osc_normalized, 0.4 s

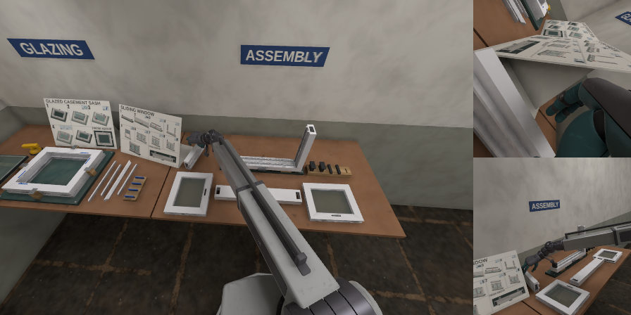R 815 488 92, 46 15 -87, 13 96 24, 55, tips 15 13 122, 24 83 123, 6 83 123, -9 32 78, -18 32 70. Base. Head 5 48. Camera 33 179 873, 67 6 -74, 9 -100 0

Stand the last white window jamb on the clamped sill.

[-0.002, -0.001, -0.191, 0.000, 0.000, 0.000, -0.19, 0.000, 0.000, 0.000, 0.000, 0.000, 0.000, 0.000, 0.000, 0.000, 0.000, 0.000, 0.000, 0.000, 0.000, 0.000, 0.000, 0.000, 0.000, 0.000, 0.000]
